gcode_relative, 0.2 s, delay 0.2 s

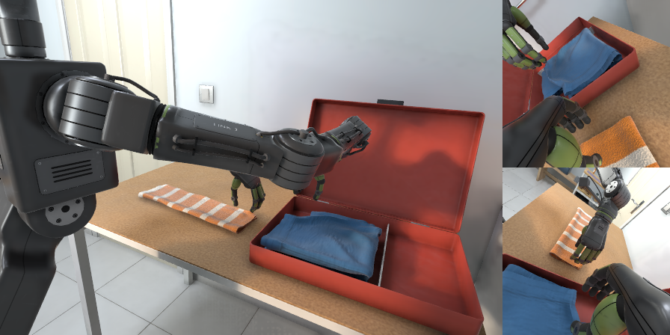R 551 -330 161, -1 1 -100, 5 100 1, 48, tips 15 16 124, 21 78 125, 4 79 125, -13 79 122, -27 81 110. L 509 -135 70, -1 5 -100, -21 98 5, 48, tips 15 -15 124, 21 -79 125, 4 -79 125, -13 -79 122, -28 -81 110. Base. Camera -167 -682 501, 75 58 -33, 62 -78 4

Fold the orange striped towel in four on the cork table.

T1 G91 G1 X-0.2 Y0.4 Z0.2 A0.0 B0.0 C0.0 S48.1
T2 G91 G1 X-0.3 Y0.2 Z-0.5 A0.0 B-0.1 C-0.1 S48.2
